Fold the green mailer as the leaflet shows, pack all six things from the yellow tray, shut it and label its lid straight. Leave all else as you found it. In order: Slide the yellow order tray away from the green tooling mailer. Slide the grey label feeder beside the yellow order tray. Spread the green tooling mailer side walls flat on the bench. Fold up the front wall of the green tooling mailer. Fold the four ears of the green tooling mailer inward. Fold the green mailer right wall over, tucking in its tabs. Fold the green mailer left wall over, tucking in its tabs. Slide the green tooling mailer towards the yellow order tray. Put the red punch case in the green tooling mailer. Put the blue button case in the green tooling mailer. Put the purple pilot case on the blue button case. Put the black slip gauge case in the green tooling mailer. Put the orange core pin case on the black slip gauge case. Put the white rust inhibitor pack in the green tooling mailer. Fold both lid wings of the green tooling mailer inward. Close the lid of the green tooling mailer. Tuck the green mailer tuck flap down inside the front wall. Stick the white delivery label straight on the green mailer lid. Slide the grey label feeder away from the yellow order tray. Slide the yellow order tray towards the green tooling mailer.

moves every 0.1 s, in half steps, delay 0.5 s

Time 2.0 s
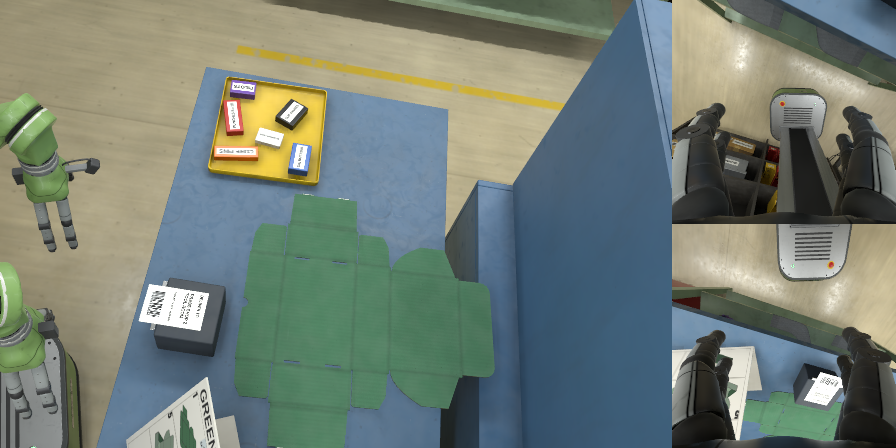C558 R416759336500600500477500597126t518426647i518574647m482574647r482426647e347724318 L406773414500600500523500403126t518574647i518426647m482426647r482574647e333734416

R498500501 L498500501
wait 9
R502498499 L502498499 B499500500
R509498501 L509498501 B496500500
R514498504 L514498504 B492500500
R516500503 L516498505 B489500500
R518498502 L518498504 B488500500
R518498504 L518498504 B488500500
R518498504 L518498502 B490500500
R514498504 L516500503 B493500500
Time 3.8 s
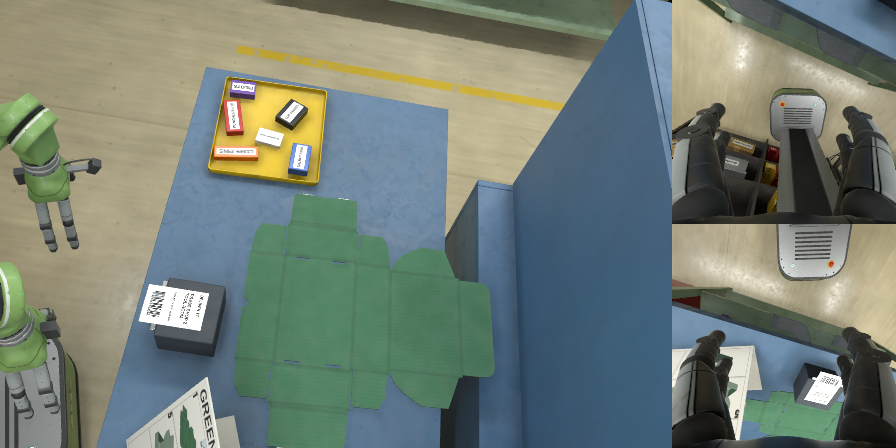C558 R417759336499600500477500597126t518426647i518574647m482574647r482426647e347724318 L407773414500600500523500403126t518574647i518426647m482426647r482574647e333734415

R509500501
hold
hold
hold
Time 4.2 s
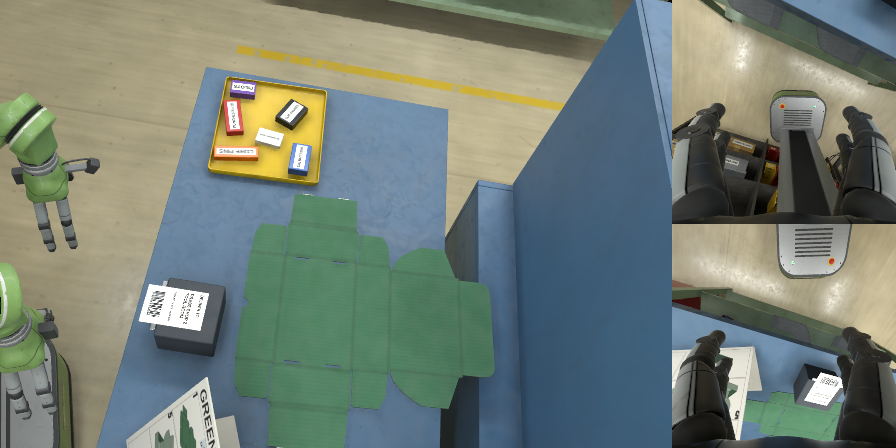C558 R416759335500600500477500597126t518426647i518574647m482574647r482426647e347724318 L406773414500600500523500403126t518574647i518426647m482426647r482574647e333733414

hold
hold
R511506502500500494500t500504500i500496500m500496500r500504500 L495498516t500495500i500505500m500505500r500495500
R530514507502500489500t500510500i500490500m500490500r500510500 L496498537t500490500i500510500m500510500r500490500e495486504
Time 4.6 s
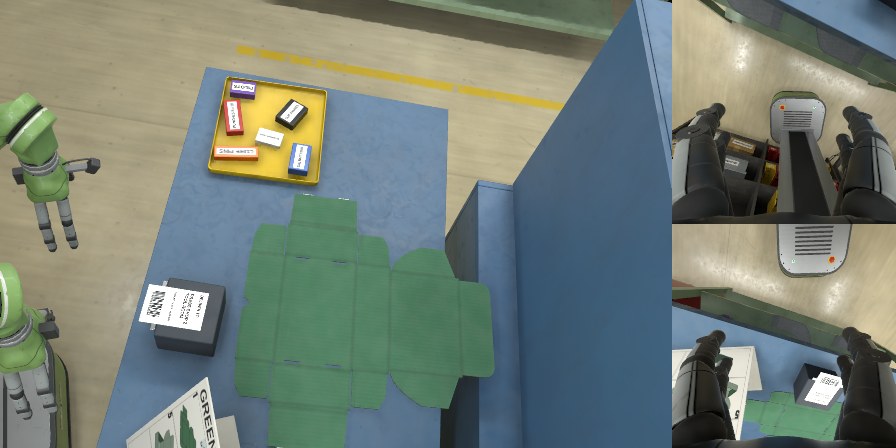C558 R417759335500600500477500597126t518426647i518574647m482574647r482426647e347724318 L406773414500600500523500403126t518574647i518426647m482426647r482574647e333733414

R549524513504500482500t500512500i500489500m500489500r500511500e523548505 L496500563500498500500t500488500i500512500m500512500r500488500e491474505
R562530515505500477500t500510500i500489500m500489500r500511500 L495500584500494500500t500490500i500511500m500511500r500489500
R558528514505502477500t500507500i500489500m500489500r500511500 L493502597500480500500t500493500i500511500m500511500r500489500
R544520512504502482500t500505500i500489500m500489500r500511500 L492504602502462499500t500495500i500511500m500511500r500489500
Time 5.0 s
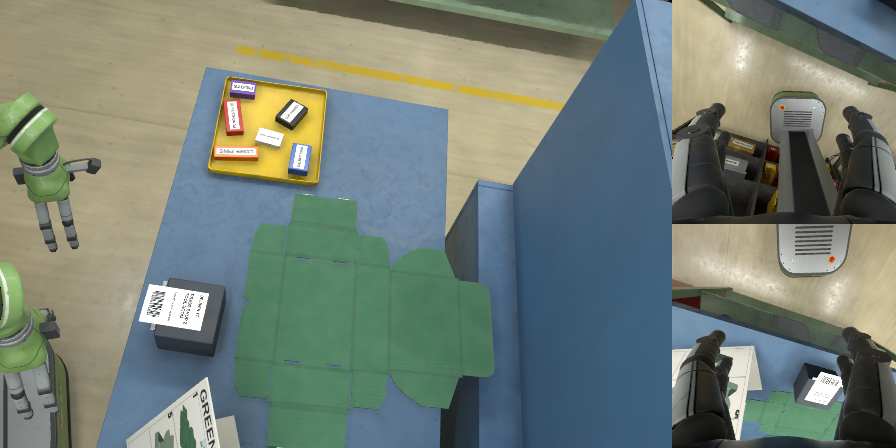C558 R417759335500600500477500597126t518426647i518574647m482574647r482426647e347724318 L406773414500600500523500403126t518574647i518426647m482426647r482574647e333733414

R523510507502500489500t500505500i500489500m500489500r500511500 L490506601502438499500t500495500i500511500m500511500r500489500
R507502502502500493500t500506500i500489499m500489499r500511499 L488508597501422497500t500494500i500511500m500511500r500489500
Rt500507500i500489495m500489495r500511495 L490510596503412497500t500493500i500511500m500511500r500489500
Rt500508499i500488489m500488489r500512489 L492510596504408499500t500492500i500511500m500511500r500489500
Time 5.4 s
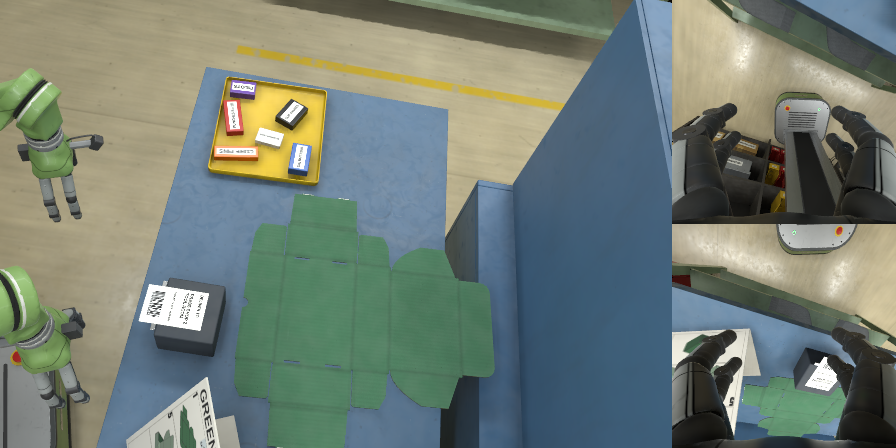C558 R428764338513599503477500597104t518440647i518560647m482560647r482440647e352733319 L405773429500600499526499404103t518560647i518441647m482441647r482559647e332730415

Rt500509498i500488485m500488485r500512485 L492510596502406499500t500491500i500512500m500512500r500488500
Rt500509494i500489489m500489489r500511489 L494510595501406497500t500491500i500512500m500512500r500488500
Rt500509491i500490494m500490494r500510494 L493510591501412497500t500491500i500512500m500512500r500488500
Rt500510488i500497498m500497498r500503498 L492508583504420499500t500490500i500513500m500513500r500488500
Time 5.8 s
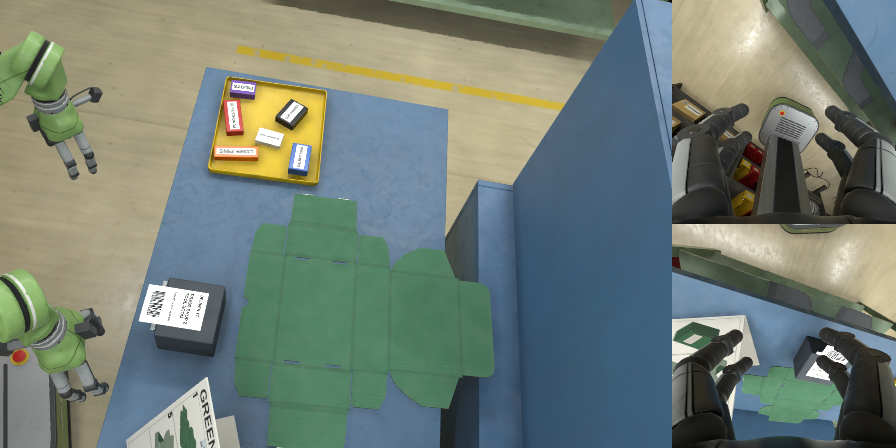C558 R433767340520598505478500597082t518447647i518546646m482546646r482454646e354739320 L403775450501600499568499426082t518553647i518454647m482454647r482546647e334732418

Rt500511489i500496499m500496499r500504499 L494506563504438499500t500488500i500506500m500506500r500494500
Rt500509494 L497502541502458499500t500488500i500506500m500506500r500494500
Rt500507497 L498500520502478499500t500487500i500504500m500504500r500496500
Rt500500501i500491497m500491497r500509497 L497498505502492499500t500495499i500509498m500509498r500491498
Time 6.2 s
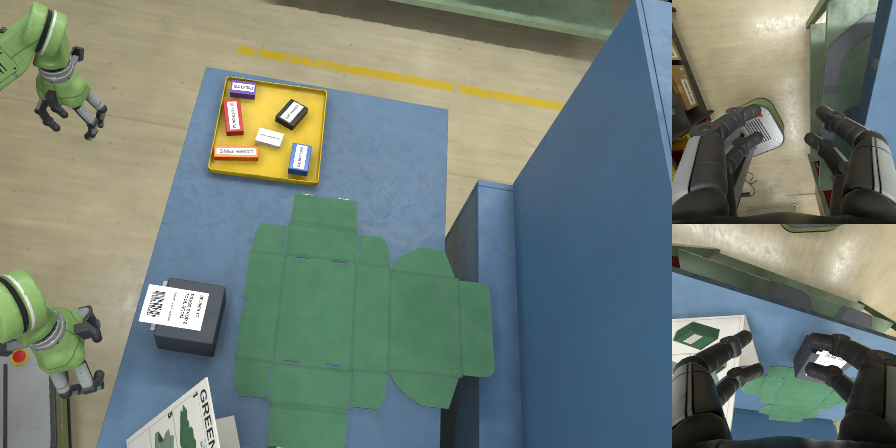C558 R433767340520598505478500597055t518459643i518530632m482530632r482470632e354739320 L402778470502600500599498485057t518541647i518468647m482468647r482532647e340735425

Rt500503500i500499500m500499500r500501500 Lt500485494i500524490m500524490r500475490
Lt500497499i500503499m500503499r500497499
L499498498t500500501i500493502m500493502r500507502
Ri500502501m500502501r500498501 Li500487505
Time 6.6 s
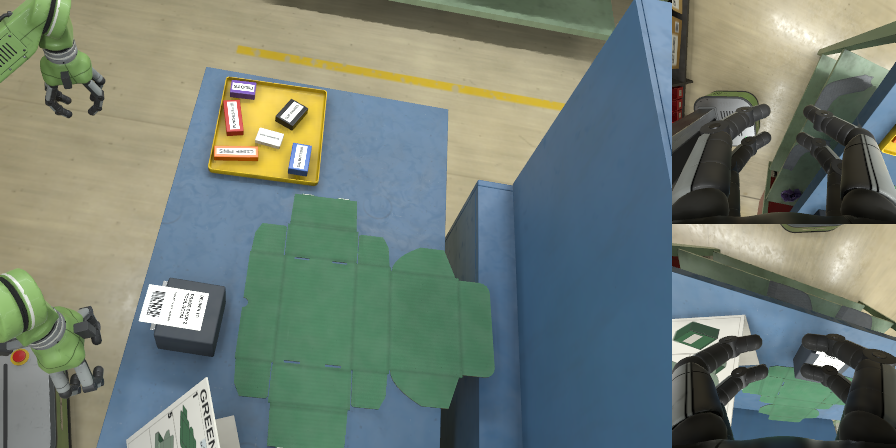C558 R433766340520598505478500597037t518472631i518525630m482525630r482475630e353739319 L400779482502600501597498525033t518527647i518478647m482478647r482523647e344737431

Lm500493502r500507502
R497498499
hold
hold
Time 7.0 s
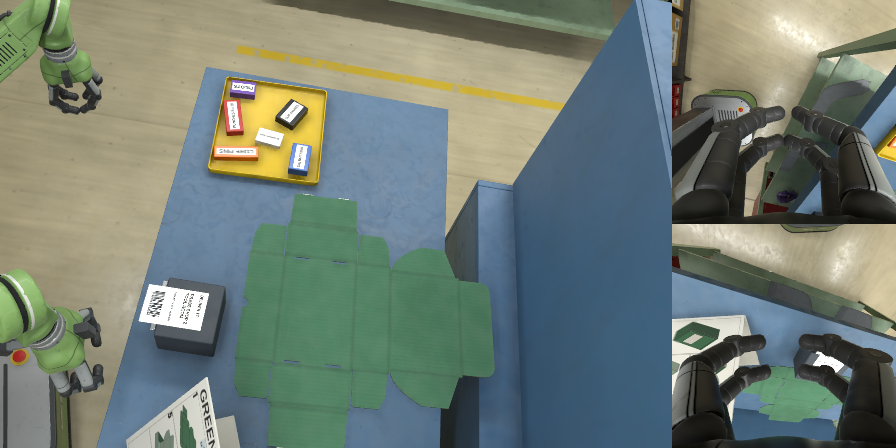C558 R433767340520598505478500597032t518475631i518523630m482523630r482477630e353739319 L400779483502600502596498526010t518517644i518491643m482490643r482510643e344737432

R497500499
hold
B502502497
B510508490
L499498498 B520516479
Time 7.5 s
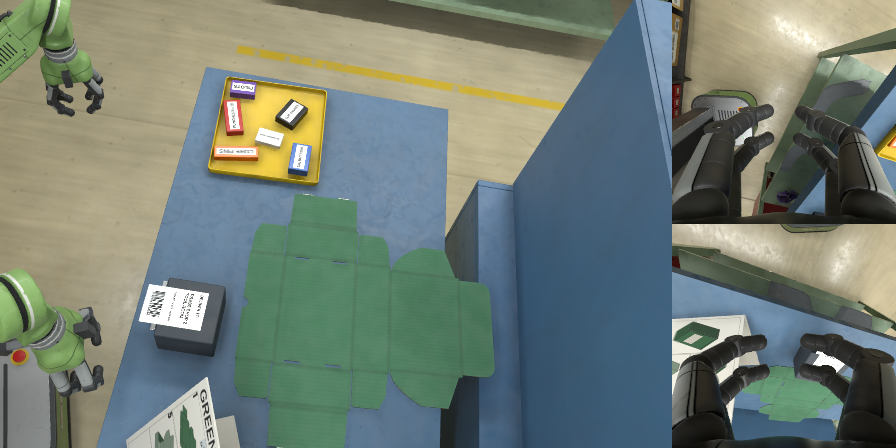C558 R433766340520598505478500597032t518476631i518524631m482524631r482476631e353739319 L400779483502600502596498526023t518520646i518481647m482481646r482520646e344737432

B530524468
B539530459
R507502508 B546535453
B550538449
B550539448
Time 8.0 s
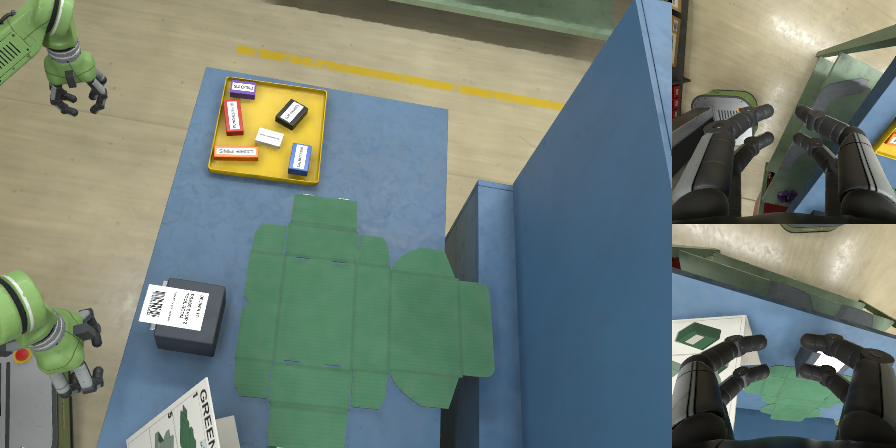C558 R434766339521598505480500598032t518476631i518524631m482524631r482476631e354739321 L404778483502600503597497524023t518520646i518481647m482480646r482520646e346737433

B549538448
B545534452
B538529459
B530523469
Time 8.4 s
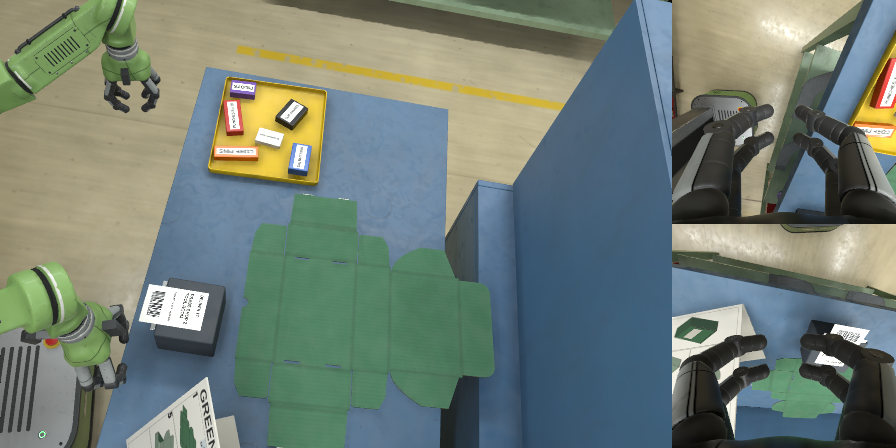C558 R445766342521598502492500600032t518476631i518524631m482524631r482476631e362739332 L433779488502600502599497512023t518520646i518481647m482480646r482520646e366737444

B520516479
B510508490
hold
hold
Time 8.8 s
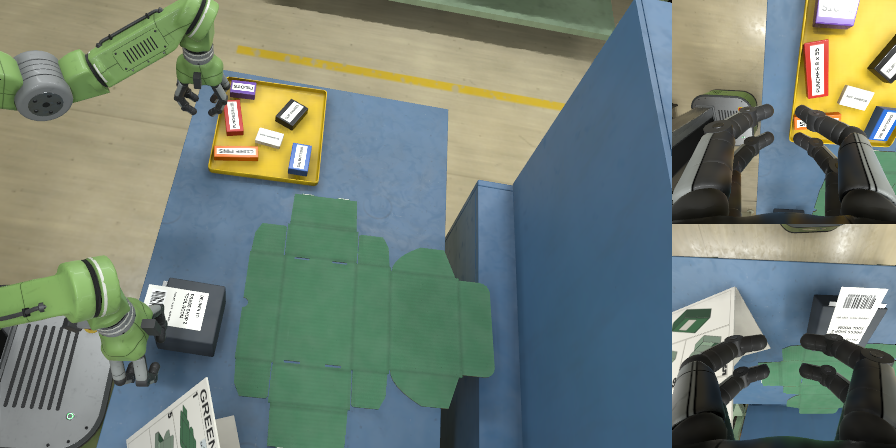C558 R458766343521598498507500600032t518476631i518524631m482524631r482476631e374739345 L467779489502600501600498497023t518520646i518481647m482480646r482520646e395737455

hold
hold
hold
hold
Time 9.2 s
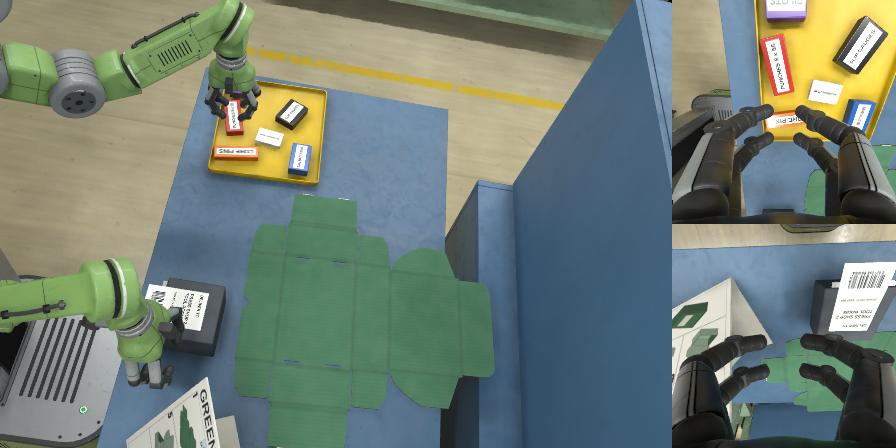C558 R463767343520598497512500599032t518476631i518524631m482524631r482476631e379739350 L480779488502600501600498492023t518520646i518481647m482480646r482520646e408737459

hold
hold
hold
hold
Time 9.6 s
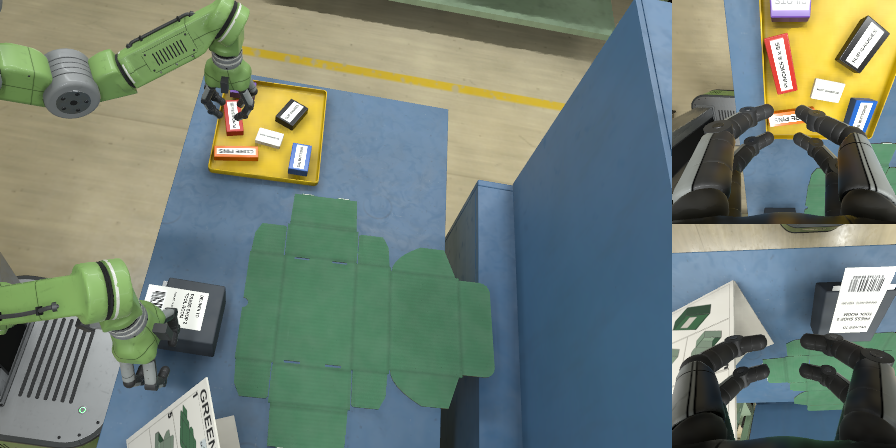C558 R461766342521598498512500599032t518476631i518524631m482524631r482476631e380739350 L479779487503600501600497492023t518520646i518481647m482480646r482520646e409737459

L489512499t500496500i500504500m500504500r500496500
L482528502t500492497i500513495m500512496r500488496
L467548503499500503500t500499500i500502500m500501500r500499500
L459558503t500496499i500508498m500507498r500493498
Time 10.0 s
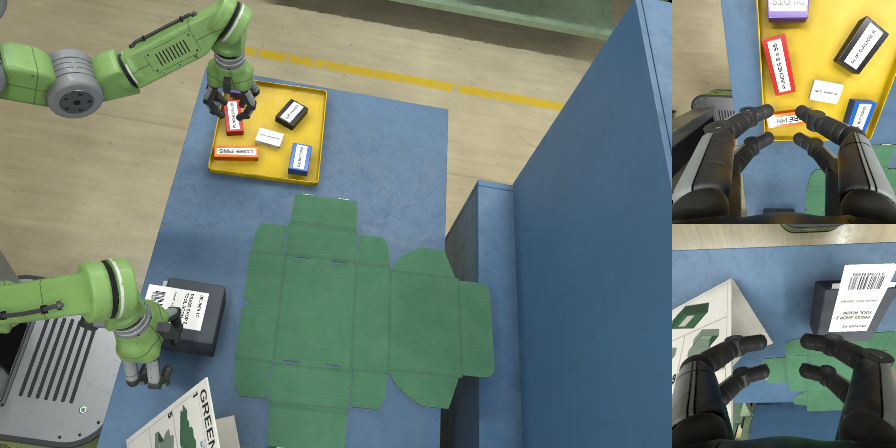C558 R462766343521598498512500599032t518476631i518524631m482524631r482476631e380739350 L479779488503600501600498492023t518520646i518481647m482480646r482520646e409737459

L459564503499502503500t500486495i500520491m500520491r500480491
L465562503t500499500i500502500m500502500r500498500
L477556501t500506503i500490504m500491504r500508504
L489548499t500507503
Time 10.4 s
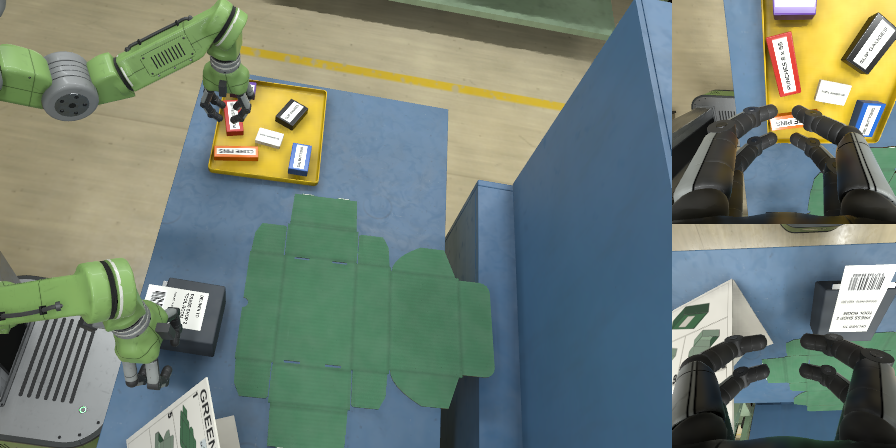C558 R462767342521598498512500599032t518476631i518524631m482524631r482476631e380739350 L477783488502600501600498492011t518514645i518488645m482487645r482513645e407739458

L498534501m500494502r500506502
L498520501500500500500
L498508501i500499500
hold
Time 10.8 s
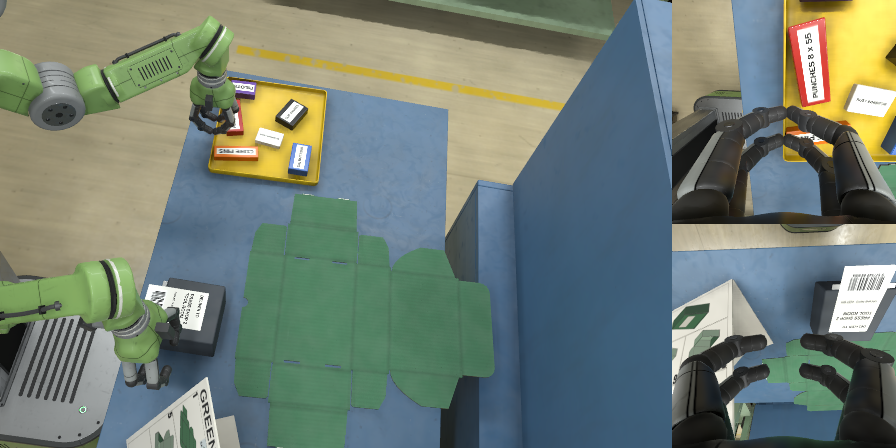C558 R462766342521598498512500599032t518476631i518524631m482524631r482476631e380739350 L469796488500600500600500491000t518511644i518494643m482492644r482508644e400744456

L497498499
hold
Lt500497500i500503500m500503500r500497500
L501500497500498500500t500495500i500506500m500505500r500495500
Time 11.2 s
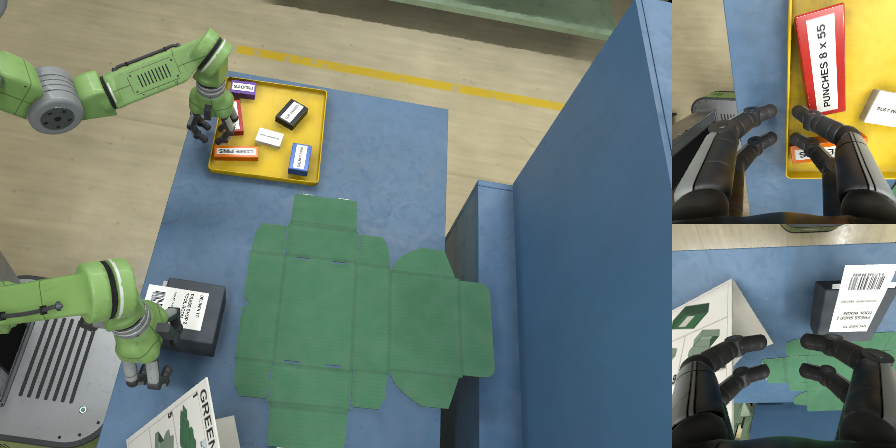C558 R462767342521598498512500599032t518476631i518524631m482524631r482476631e380739350 L468803489500600500600500491016t518516647i518484647m482484647r482515647e399746456

L501502497t500495500m500505500r500495500
L501502497500498500500t500495500i500506500m500505500r500495500
L501502497t500499500i500506500m500505500r500499500
L499500498t500501500i500506500m500505500
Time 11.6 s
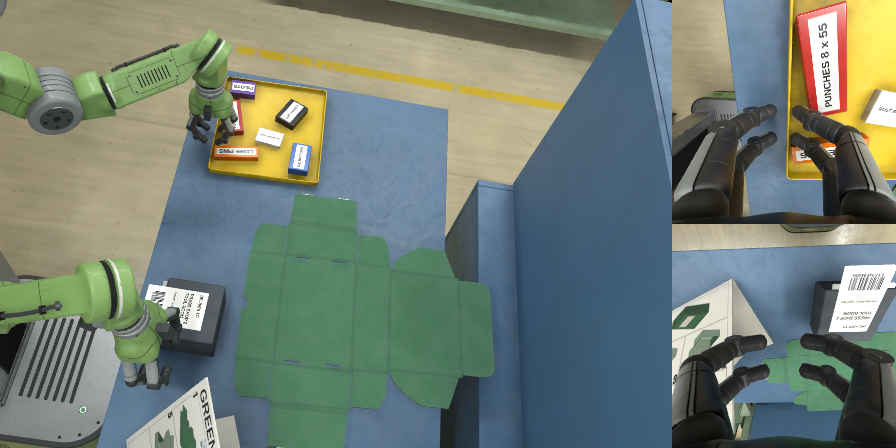C558 R462766342521598498512500599032t518476631i518524631m482524631r482476631e380739350 L468803488500600500600500491016t518516647i518484647m482484647r482516647e399746456

Lt500499500i500502500r500499500
L500498500t500485493i500519489m500518490r500480490
L505498503t500473485i500535475m500533476r500463476
L519498506t500466476i500544461m500542463r500455463
